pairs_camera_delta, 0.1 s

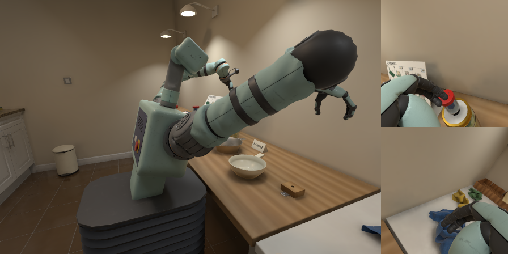R 444 -43 561, 28 85 45, 65 18 -74, 60, tips 12 3 104, 18 75 106, 3 75 105. L 269 -206 1135, 34 93 16, -24 25 -94, 58, tips 13 -4 105, 18 -75 105, 3 -75 105. Base. Camera 1210, -2 -97 -25

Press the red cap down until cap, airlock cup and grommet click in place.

R: position x=+0 y=+1 z=+0 grip=+1 thumb thumb_x=+0 thumb_y=+0 thumb_z=+0 index index_x=+0 index_y=+0 index_z=+0 middle middle_x=+0 middle_y=+0 middle_z=+0 | L: position x=+0 y=+1 z=+0 rotation rx=+0.0 ry=+0.0 rz=+0.1 grip=+2 thumb thumb_x=+0 thumb_y=+1 thumb_z=+0 index index_x=+0 index_y=-1 index_z=+0 middle middle_x=+0 middle_y=-1 middle_z=+0
